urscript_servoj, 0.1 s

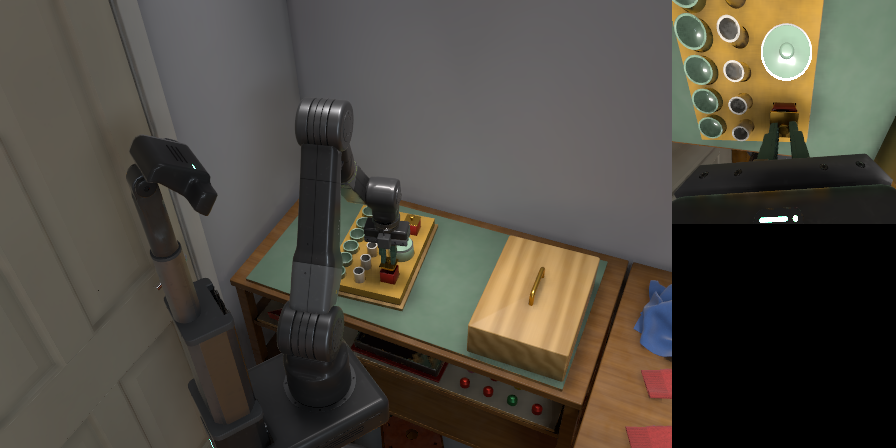R joints -44 38 105 0 37 -2, 396 237 125, 0 0 -100, 72 -70 0, 15. Torso joints 493. Base. Camera -276 -917 1445, 31 68 -66, 87 -49 -9
servoj([-0.7717, 0.6573, 1.8262, 0.0022, 0.6520, -0.0291])
rq_move(221)
set_torso([0.493])
set_base([0.000, 0.000, 0.0000])

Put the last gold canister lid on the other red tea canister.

servoj([-0.7723, 0.6829, 1.8325, 0.0023, 0.6204, -0.0284])
rq_move(235)
